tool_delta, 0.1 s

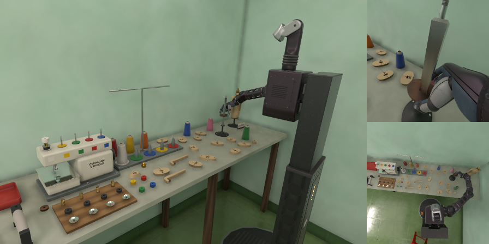R 334 461 1696, -31 87 -39, -81 -2 59, 34, tips 14 5 105, 13 66 105, 5 38 54, -8 36 48, -18 35 43. Base. Camera 625, 1 30 95, 100 -5 0

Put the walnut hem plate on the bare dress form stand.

R477500538500500500485t500509500i501492499m500500500r500500500l500500500 B500500500
